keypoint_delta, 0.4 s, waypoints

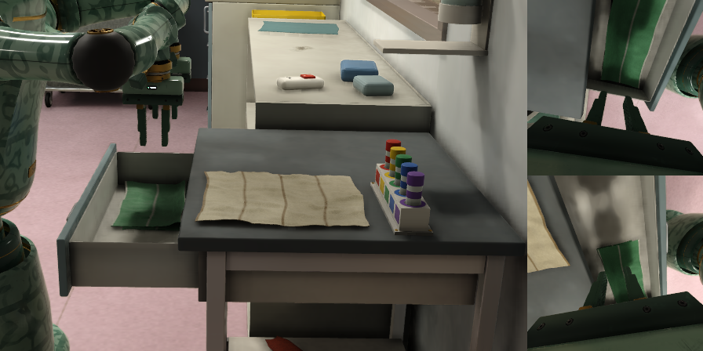R -199 415 1444, 0 100 0, -100 0 -3, 30. L -204 416 1657, 0 100 1, -100 0 -3, 30. Base. Camera 1258, 1 32 95, 100 -3 0

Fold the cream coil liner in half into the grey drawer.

R500500500500500500500500500 L500500500500501500500501500 B500481500
